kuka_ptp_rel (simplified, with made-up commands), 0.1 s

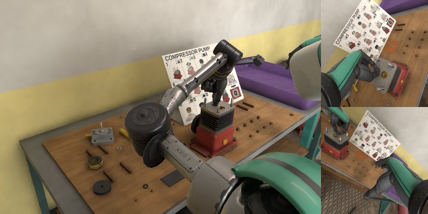R joints 130 90 -80 117 98 -89 19, 416 -345 286, 1 1 -100, 98 19 1, 96, tips 15 -12 123, 21 106 124, 4 106 125, -13 107 122, -28 104 102. L joints 102 15 -73 90 63 -84 47, 541 -73 184, 1 1 -100, -91 42 0, 1, tips 15 -36 124, 16 -59 125, 7 -45 63, -10 -43 56, -22 -42 51. Torso joints 197. Base. Camera -82 492 578, 78 -43 -46, -48 -87 1

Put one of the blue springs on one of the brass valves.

L: GRIP(0.2)
L: SET_thumb({thumb_x -0.2, thumb_y 7.6, thumb_z 2.3})
L: SET_index({index_x -1.5, index_y -7.6, index_z 3.2})
